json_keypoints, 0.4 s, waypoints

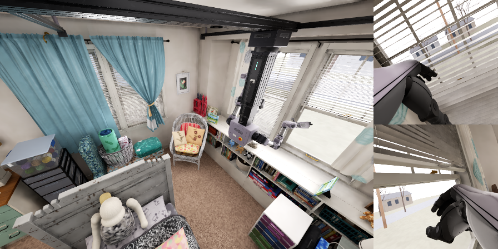R 604 -408 514, 92 -2 -39, 20 -85 50, 32, tips 15 24 125, 23 71 126, 5 71 125, -11 40 66, -27 38 59. L 516 356 826, 42 -15 -89, -90 -12 -41, 96, tips 15 12 123, 26 -105 124, 5 -106 125, -16 -106 122, -40 -102 103. Base. Camera -1274 -716 1318, 45 72 -54, 85 -53 0
{"right": {"points": [493.7, -405.9, 560.7, 599.0, -385.8, 500.7, 609.2, -429.8, 526.5], "thumb": [14.8, 23.6, 124.7], "index": [22.6, 70.6, 125.5], "middle": [5.0, 70.5, 125.0], "ring": [-11.3, 39.9, 65.9], "little": [-27.1, 37.9, 59.4]}, "left": {"points": [465.1, 373.3, 932.9, 463.3, 348.8, 801.9, 568.3, 362.8, 849.2], "thumb": [15.0, 12.0, 123.1], "index": [25.9, -105.4, 124.4], "middle": [5.0, -106.2, 125.3], "ring": [-16.1, -106.3, 121.7], "little": [-39.7, -102.0, 103.2]}, "base": [0.0, 0.0, 0.000]}

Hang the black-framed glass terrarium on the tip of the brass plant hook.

{"right": {"points": [462.3, -358.6, 401.9, 580.1, -336.1, 375.7, 580.6, -387.1, 385.7], "thumb": [14.9, 23.6, 124.7], "index": [22.7, 70.4, 125.5], "middle": [5.0, 70.7, 125.1], "ring": [-11.5, 39.9, 65.4], "little": [-27.4, 37.8, 59.5]}}
